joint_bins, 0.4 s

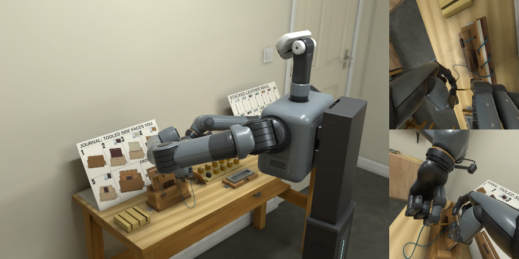R joints 35 39 -43 100 78 -48 -10, 559 9 160, -12 38 -92, 55 80 26, 6, tips 17 31 108, 25 61 109, 6 44 75, -13 40 66. L joints 62 48 -75 84 -79 70 -35, 498 8 143, -2 -81 -58, 35 -55 76, 0, tips 17 -40 107, 24 -51 109, 6 -44 68, -13 -42 60. Torso joints 719. Base. Camera -459 1385 1058, 51 -76 -39, -83 -56 1

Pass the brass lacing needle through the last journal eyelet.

141 118 134 90 157 118 83 14 128 128 128 128 128 128 128 128 128 128 128 128 131 115 127 101 142 152 107 0 128 127 128 128 129 128 128 128 128 128 128 128 128 128 128 128
